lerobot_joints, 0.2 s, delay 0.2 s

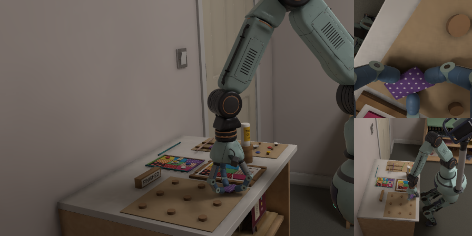R joints -33 21 121 -11 30 44, 317 228 811, 0 0 -100, 100 -3 0, 34, tips 0 -26 133, 21 12 133, -21 12 133. Torso joints 194. Base. Camera 51 1199 1253, 38 -90 -22, -93 -37 -7
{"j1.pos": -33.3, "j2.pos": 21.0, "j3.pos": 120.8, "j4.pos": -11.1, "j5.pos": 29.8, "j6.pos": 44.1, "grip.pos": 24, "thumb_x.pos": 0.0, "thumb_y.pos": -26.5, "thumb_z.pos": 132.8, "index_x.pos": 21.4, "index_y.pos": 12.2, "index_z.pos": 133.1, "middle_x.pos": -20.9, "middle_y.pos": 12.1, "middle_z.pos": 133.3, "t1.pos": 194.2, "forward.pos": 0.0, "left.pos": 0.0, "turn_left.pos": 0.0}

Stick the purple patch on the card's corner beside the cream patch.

{"j1.pos": -33.2, "j2.pos": 21.1, "j3.pos": 120.8, "j4.pos": -11.1, "j5.pos": 29.7, "j6.pos": 44.1, "grip.pos": 13, "thumb_x.pos": 0.0, "thumb_y.pos": -25.0, "thumb_z.pos": 132.1, "index_x.pos": 18.4, "index_y.pos": 10.2, "index_z.pos": 131.3, "middle_x.pos": -17.9, "middle_y.pos": 10.2, "middle_z.pos": 131.4, "t1.pos": 194.1, "forward.pos": 0.0, "left.pos": 0.2, "turn_left.pos": 0.0}
